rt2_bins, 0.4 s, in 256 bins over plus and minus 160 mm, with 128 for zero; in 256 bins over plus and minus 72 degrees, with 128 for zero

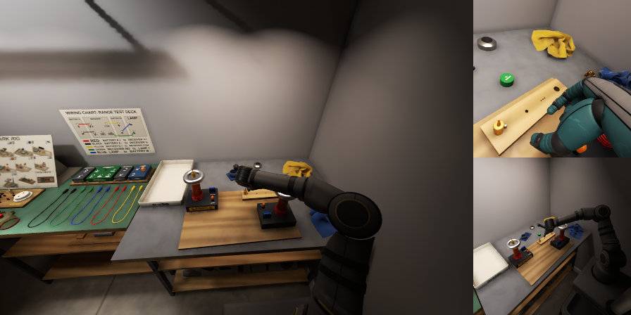R 555 42 968, 33 21 -92, 34 -94 -9, 20, tips 13 17 104, 13 62 105, 5 37 62. Base. Head -3 34. Camera 28 154 1512, 82 -5 -56, -6 -100 0

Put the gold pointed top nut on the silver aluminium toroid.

0 130 134 112 124 123 127 191 128 128 128 128 128 128 128 128 128 128 128 128 128 128
